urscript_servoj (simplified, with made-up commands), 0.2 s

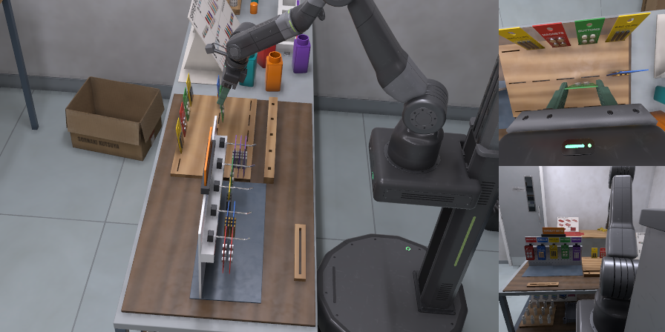R joints 12 48 78 6 37 -17, 647 -176 136, 30 0 -95, 1 -100 0, 54. Torso joints 502. Base. Camera 491 1485 1375, 3 -73 -68, -100 -7 4
servoj([0.2083, 0.8354, 1.3623, 0.1099, 0.6462, -0.2979])
rq_move(129)
set_torso([0.502])
set_base([0.000, 0.000, 0.0000])

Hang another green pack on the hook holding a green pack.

servoj([0.1457, 0.7466, 1.5082, 0.0809, 0.5743, -0.2191])
rq_move(140)
set_base([0.000, 0.000, -0.0001])
